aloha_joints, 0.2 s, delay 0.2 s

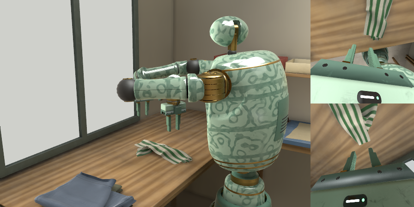R joints 99 10 -98 61 124 -99 -70, 598 -64 186, 0 0 -100, 49 87 0, 38. L joints 96 28 -96 131 116 -104 108, 329 75 190, -1 0 -100, -47 -88 0, 36. Torso joints 281. Base. Camera -390 1366 685, 52 -82 -25, -84 -53 -1
[1.683, 0.484, -1.673, 2.288, 2.026, -1.820, 1.893, 0.33, 1.728, 0.171, -1.715, 1.058, 2.157, -1.724, -1.214, 0.34, 0.281, 0.000, 0.000, 0.000]

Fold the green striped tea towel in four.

[1.678, 0.392, -1.711, 2.260, 1.976, -1.778, 2.079, 0.33, 1.689, 0.067, -1.660, 0.842, 2.132, -1.762, -1.503, 0.34, 0.282, 0.000, 0.000, 0.000]
